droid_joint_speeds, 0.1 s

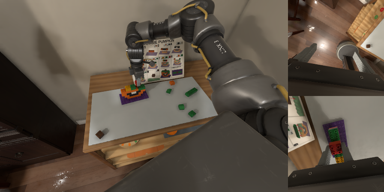R joints 105 28 -117 87 -71 14 70, 584 -263 135, 0 0 -100, -98 20 0, 31. L joints 146 39 -138 95 -81 40 131, 495 404 375, 0 0 -100, 0 -100 0, 110. Torso joints 684. Base. Head -30 50. Camera 117 -39 615, 56 -32 -77, -50 -87 0

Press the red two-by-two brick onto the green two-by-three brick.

[0.00, 0.01, 0.00, -0.01, 0.01, 0.00, -0.02, 1.00, 0.00, -0.02, 0.01, 0.00, 0.00, 0.00, 0.01, 0.00, 0.000, 0.000, 0.000, 0.00, 0.00, 0.00]
